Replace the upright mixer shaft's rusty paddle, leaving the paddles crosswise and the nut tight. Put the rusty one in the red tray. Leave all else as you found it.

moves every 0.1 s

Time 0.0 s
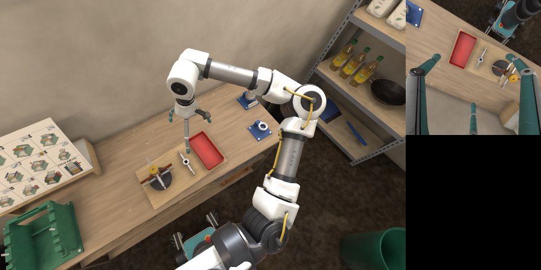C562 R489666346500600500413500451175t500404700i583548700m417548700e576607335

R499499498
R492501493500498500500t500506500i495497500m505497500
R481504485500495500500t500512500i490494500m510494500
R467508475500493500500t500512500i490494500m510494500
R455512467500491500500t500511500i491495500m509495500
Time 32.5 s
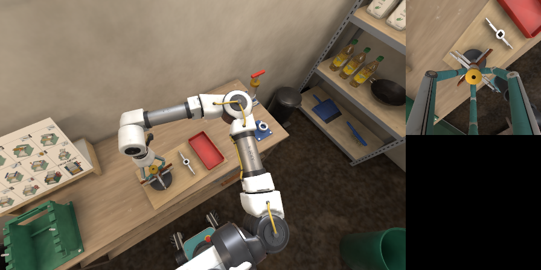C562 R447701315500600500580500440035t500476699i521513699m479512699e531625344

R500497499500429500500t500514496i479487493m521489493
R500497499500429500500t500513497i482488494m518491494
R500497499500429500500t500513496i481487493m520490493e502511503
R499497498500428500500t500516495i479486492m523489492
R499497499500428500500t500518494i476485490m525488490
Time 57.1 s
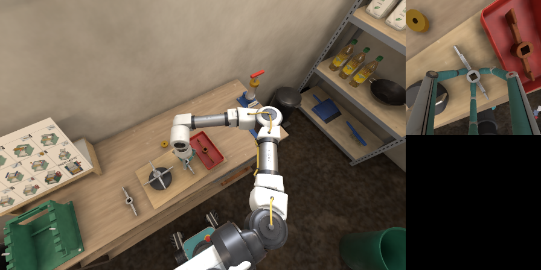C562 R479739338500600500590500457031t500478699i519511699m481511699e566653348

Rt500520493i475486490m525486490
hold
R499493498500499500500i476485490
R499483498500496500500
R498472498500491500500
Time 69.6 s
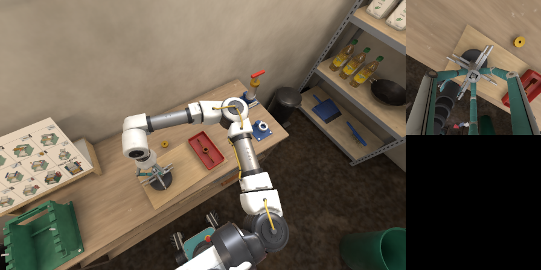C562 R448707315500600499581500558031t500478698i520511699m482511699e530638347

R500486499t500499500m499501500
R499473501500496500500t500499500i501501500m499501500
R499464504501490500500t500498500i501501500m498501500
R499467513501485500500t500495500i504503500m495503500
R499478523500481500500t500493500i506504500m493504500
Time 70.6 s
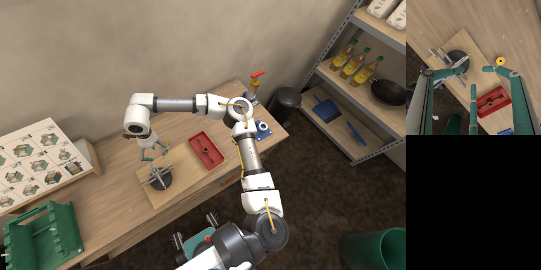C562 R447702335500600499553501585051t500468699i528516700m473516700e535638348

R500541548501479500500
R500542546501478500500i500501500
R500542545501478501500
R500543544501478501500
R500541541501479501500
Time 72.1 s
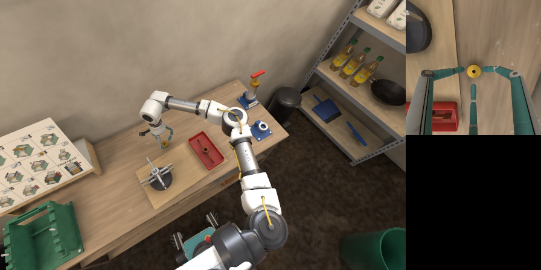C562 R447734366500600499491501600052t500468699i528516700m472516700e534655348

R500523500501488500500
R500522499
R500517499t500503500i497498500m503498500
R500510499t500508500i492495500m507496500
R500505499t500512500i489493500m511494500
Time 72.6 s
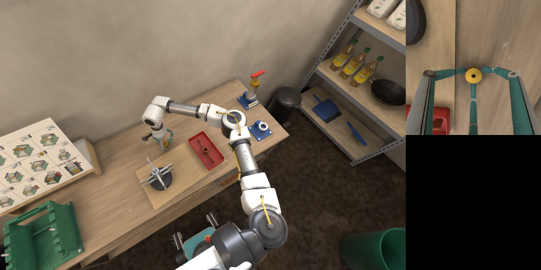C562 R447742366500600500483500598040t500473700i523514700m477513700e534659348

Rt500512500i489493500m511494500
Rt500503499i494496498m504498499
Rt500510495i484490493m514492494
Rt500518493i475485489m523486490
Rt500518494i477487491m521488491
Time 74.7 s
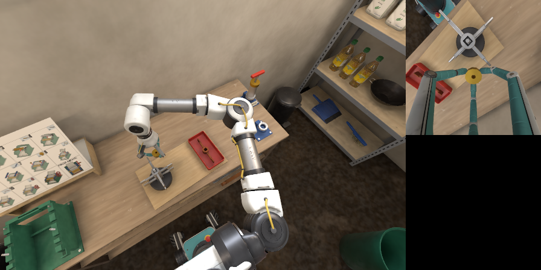C562 R447702334500600501420500559035t500476698i521512699m480512699e534639348

R500472450499477500500
R500478453499477499500
R499485459500477499500e489492497
R499492470500481500500e493495498
R500496483500488500500
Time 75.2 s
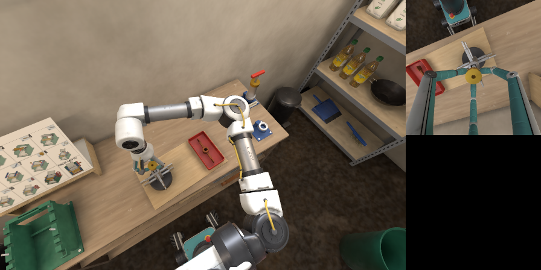C562 R448693316500600500405500530035t500476698i521512699m480512699e530634346

R500498492
hold
hold
hold
R500506500
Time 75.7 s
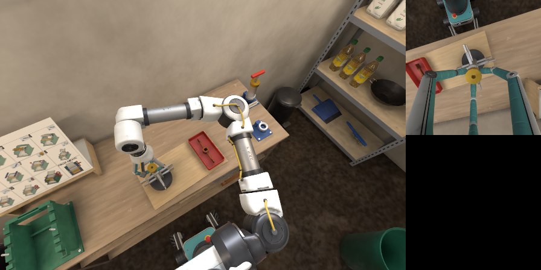C562 R448693314500600500403500526035t500476698i521512699m480512699e529634346

R500512501
R500516500
R499514500
R499511499
R500509498
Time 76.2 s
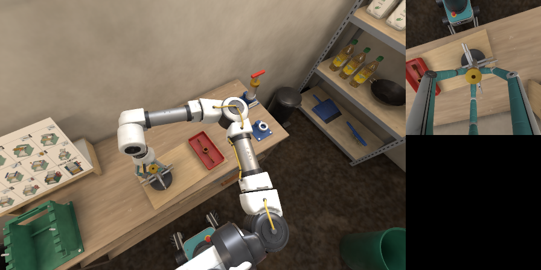C562 R448699315500600500403500526035t500476698i521512699m480512699e530637347

R500506498t500518495i474484489
hold
hold
hold
R500500499500521500500
R500500499500543500500
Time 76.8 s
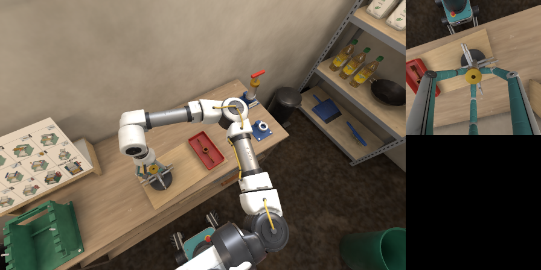C562 R448701315500600500405500531035t500476698i521512699m480512699e530638347

R500500498500559500500
R500500498500565500500e502492499
R500500498500567499500
R500500498500567499500i473485490m524484491
R499500498500567500500
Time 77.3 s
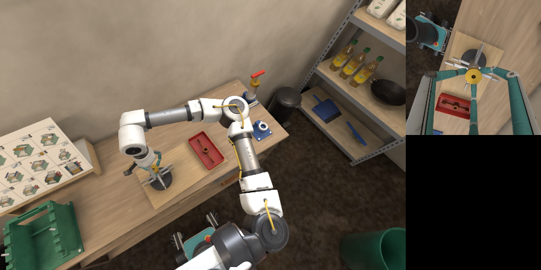C562 R448701315500600500456500590035t500476698i522512699m481513699e530635347

R499500499500567500500
R500500499500568500500
R499500499500568500500e502493499
R499500499500568500500
R499500499500567500500
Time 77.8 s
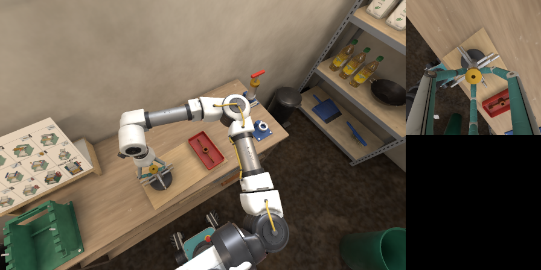C562 R448701315500600500558500581035t500476698i521512699m480512699e530632346

R500500499500567500500e503489498
R500500499500567500500i472486490m523484491
R500499499500568500500
R500500499500568500500
R500500499500567500500
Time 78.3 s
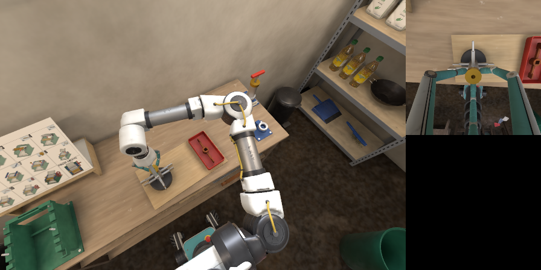C562 R448701315500600500600500498035t500476698i521512699m479511699e531627345

R500500499500567499500
R500500499500567499500e502488497
R499500499500568500500
R500500499500568500500
R500500499500568500500i474485490m525486490
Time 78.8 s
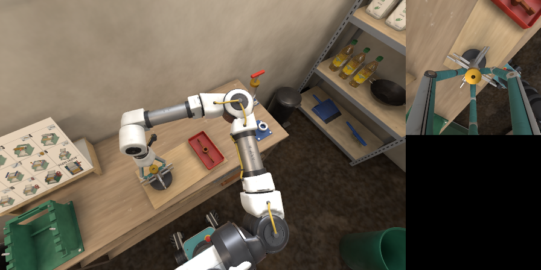C562 R447701315500600500554500416035t500476698i520512699m479511699e531623344

R500500499500567500500
R500500499500567499500
R500500499500567499500e501485495
R500500499500567500500
R500500499501567500500
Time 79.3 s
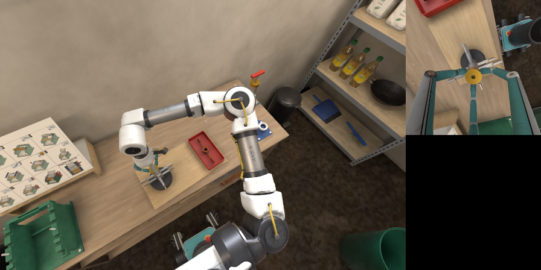C562 R448701315500600500461500408035t500476698i521512699m480512699e532617342

R500500499500564500500
R500500499500546500500
R500499499500525500500
hold
hold
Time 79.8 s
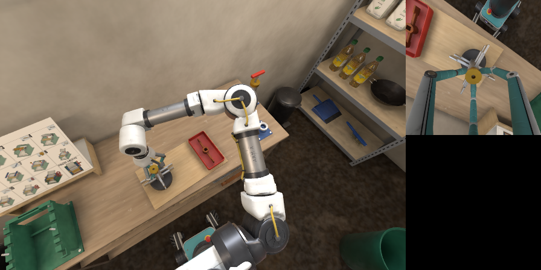C562 R448701315500600500416500445035t500476698i521512699m480512699e532613340

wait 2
R500500499t500509498i486492496m513492496
R500500499500495500500t500501500i500500501m500500501
R500500499500476500500t500499500i501500500m499500500
R500500499500455500500t500498500i501500500m499501500
R500500499500439500500t500498500i501500499m499501499
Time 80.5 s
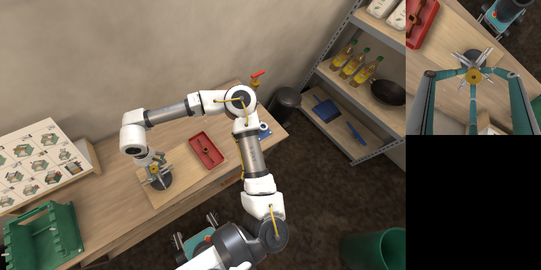C562 R448701315500600500425500434039t500474699i523514700m477512700e532615341

R500499499500433500500t500498500i501500500
R500498499501431500500t500496500i505503500m496503500e500514505
R499499498501430500500t500496501
R499499498501429500500t500497501m496502501
R499499498500429500500t500498500m498501500
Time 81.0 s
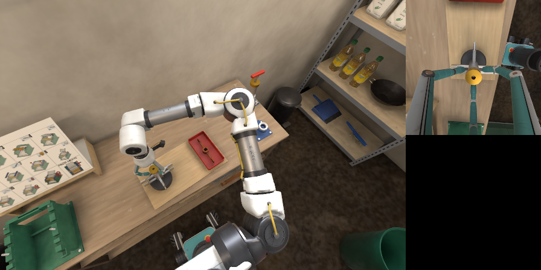C562 R448701315500600500522500402050t500469700i528516700m473516699e531621344

R500499499500429500500t500499500
R500499499500430500500e501513504
R500499498500430500500
R499499498500430500500
R499499499500429500500
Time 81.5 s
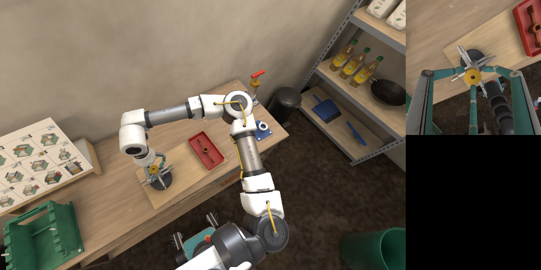C562 R448701315500600500595500468052t500468700i528517700m472516699e531627345

R499499499500429500500e500512503
R500499499500429500500
R500499499500430501500
R500500498500430500500
R500499498500430500500e501508502
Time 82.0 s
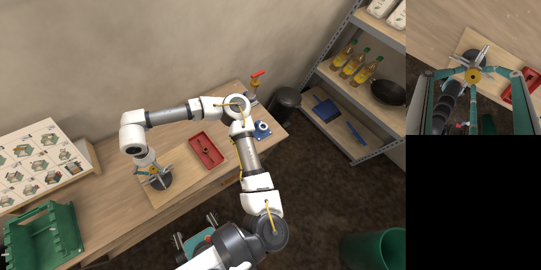C562 R448701315500600499577500564052t500468700i528517700m472516699e531632346

R499499498500429500500
R499499498500429500500
R499499499500429500500
R500499499500430500500
R500499499500430500500e502508502
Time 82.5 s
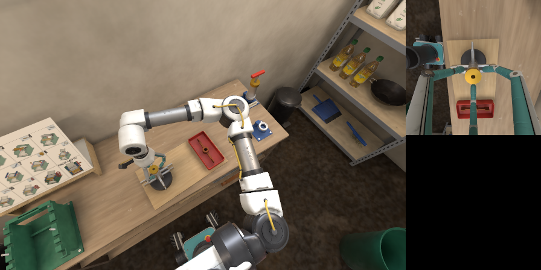C562 R448701315500600500496500600052t500468700i528517700m472516699e530635346

R500500498500430500500
R499499499500429500500
R499499498500429500500
R500499498500429500500
R500499498500433500500t500503500i497498500m502499500e501506501
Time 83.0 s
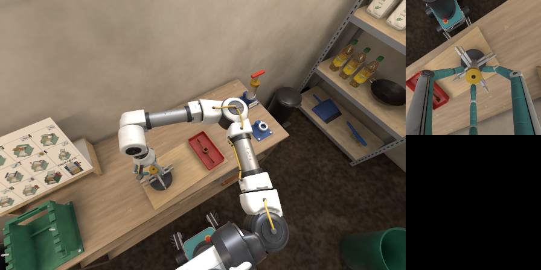C562 R448701315500600500408500539052t500468700i528517700m472516699e530638347

R500499499500451500500t500508500i492495500m507496500
R500499499500472500500t500512500i489493500m510494500
R499499499500488500500t500512500i489493500m510494500
Rt500501500i498498499m501500500
Rt500508497i489492495m510495496
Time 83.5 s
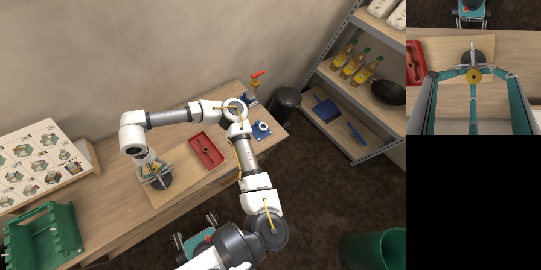C562 R448701315500600500400500496037t500476701i522513701m478512700e529639347

Rt500516494i479486491m520489492
Rt500522492i472483488m526486490
R500499499i473483489
R500499499500512500500
R500499499500534500500
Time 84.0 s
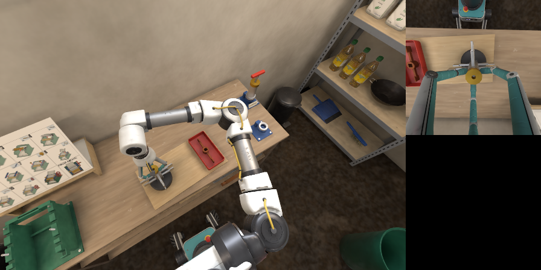C562 R448701315500600500400500499034t500477699i521512700m480512699e530639347

R499499499500554500500
R499499499501565500500
R499499499501569500500e502491499
R499499499500571500500i472485489m523485491
R500499499500571500500
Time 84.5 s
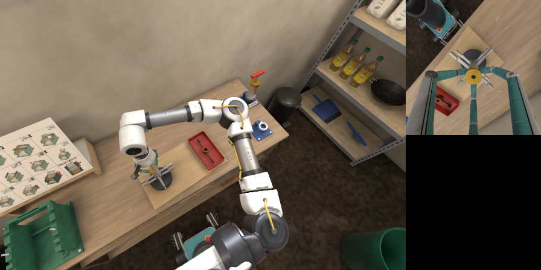C562 R448701315500600500427500569034t500477699i522511700m480512699e530636347

R500499499500571500500
R499499499500571500500
R499499499500572500500e502492499
R500499500500572500500
R500499500500572500500
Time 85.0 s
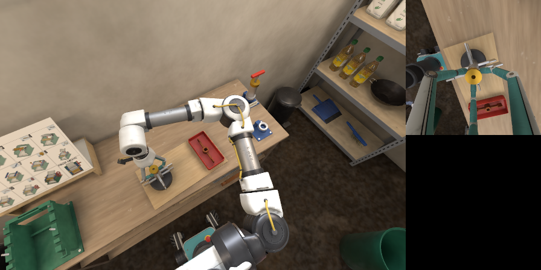C562 R448701315500600500532500595034t500477699i521512699m480512699e530633346

R500499500500571500500e504491499
R500499500500571500500
R500499500500571500500
R500499500500571500500
R500499499500572500500e503489498
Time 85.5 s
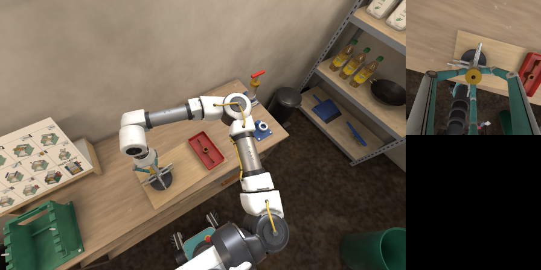C562 R448701315500600500597500522034t500477699i521512699m479512699e531630346

R500499499500572500500
R500499499500571499500
R501499499500571500500
R501498499500571500500e503487497
R501499499500571500500
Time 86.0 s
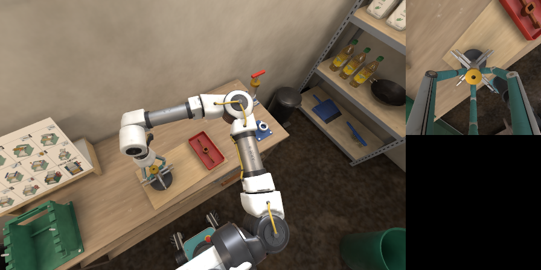C562 R448701315500600500569500428034t500477699i521512699m479512699e532624344

R500499499500571500500
R500499499500571500500
R500498499500572500500t500517495i477487491m521487492
R500499499500572500500t500513496i481489493m517489494e500484494
R500499499500571500500t500516496i478487492m520488493
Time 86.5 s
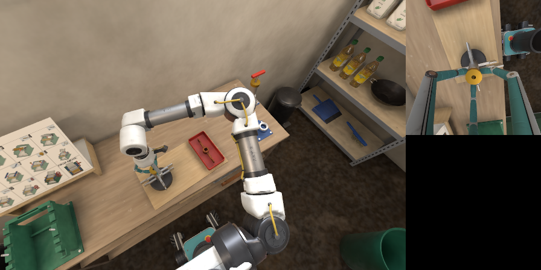C562 R448701315499600500484500401035t500477699i521513699m479512699e532619342

R500499499500571499500t500514496i480489493m517489494
R500499499500559500500t500516496i477487492m519487493
R500499499500537500500t500513496i480489493m517489494
R500498499500517500500
hold
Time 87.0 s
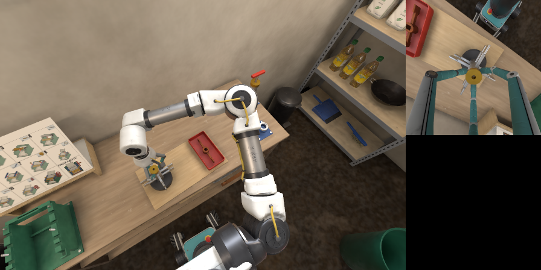C562 R448701315500600500416500445035t500477699i521513699m479512699e532614340

hold
hold
Rt500511497i484491495m514491495
R500499499500495500500t500504499i494497499m505497499
R500499498500476500500t500499500i501500500m499500500
R500499498500455500500t500499500i501500500m499501500
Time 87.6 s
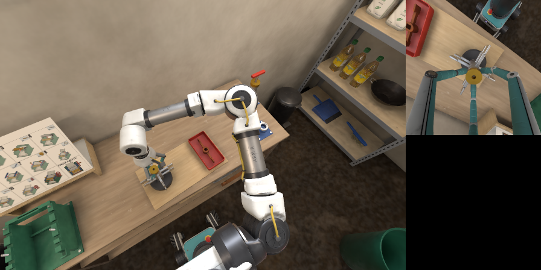C562 R448701315500600500420500440037t500476699i522514700m478513699e532614341

R499499498501439500500t500498500i502500500m499501500
R499499498500432500500t500498500i502500500m499502500e499514505
R499499498501430500500t500494500i505503500m496503500
R500499498500430500500
R500499499500430500500
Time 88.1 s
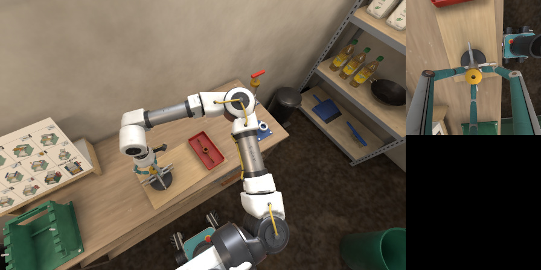C562 R448701315500600500501500400049t500469699i527516700m473516699e532620343

R500499499500430500500t500498500
R499499499500429500500
R499499498500429500500e501513504
R500499499500429500500
R500499499500430500500
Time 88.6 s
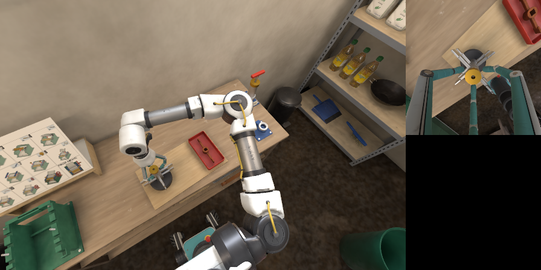C562 R448701315500600499580500441052t500468699i528517700m472516699e531626345

R500499499500430501500
R500499498500430501500
R499499498500429501500e500509502
R500499498501429500500
R499499499501429500500m499500500
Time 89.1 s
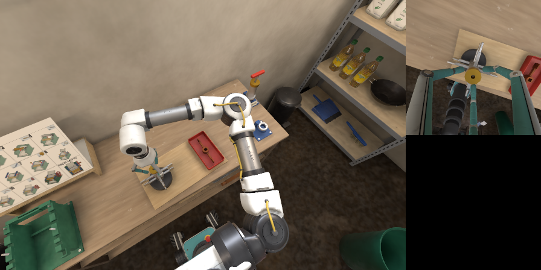C562 R448702315500600500588500547052t500468699i528517700m472516699e531631346

R499499499500430500500
R499500499500430500500
R500500498500430500500
R500499498500429500500e501509502
R500499499500429500500
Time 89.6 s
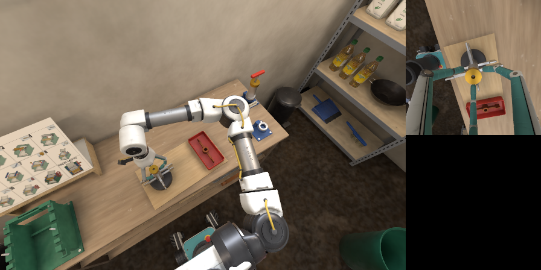C562 R448702315500600500507500600052t500468699i528517700m472516699e530635347

R500499499500429500500
R500499499500430500500
R499499498500430500500e500506501
R499499498500430500500
R499499498500429500500
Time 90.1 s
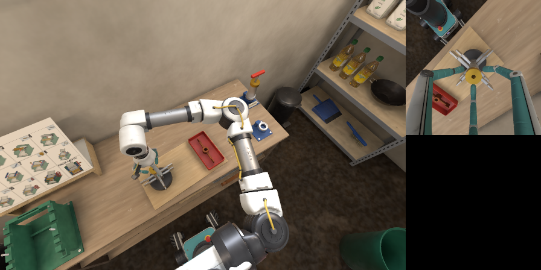C562 R448701315500600500418500558052t500468699i528517700m472516699e530637347

R500499499500433500500t500501500i497498499m502499500
R500499499500451500500t500507500i492495499m507496500
R500499499500471500500t500511501i489493500m510494500
Rt500511500i490494500m510494500
Rt500506500i499499500m501500500
